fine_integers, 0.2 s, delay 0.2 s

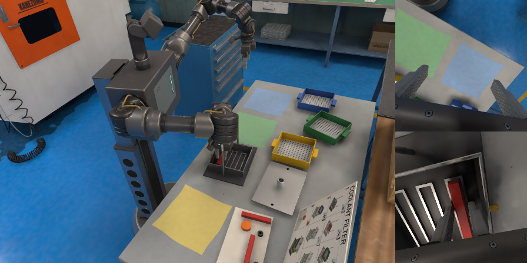R 381 -24 30, 0 0 -100, -99 14 0, 26. L 436 460 309, 0 0 -100, 0 100 0, 110. Base. Camera 619 -991 1041, -26 72 -64, 96 26 -9
38115,-2400,3033,20547,-23757,17,2639,43605,45965,30891,16,-31411,3,11000,0,0,0

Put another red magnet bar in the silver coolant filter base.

38896,-2580,6875,20548,-23752,17,2639,43609,45968,30888,15,-31412,-1,11000,11,0,-4
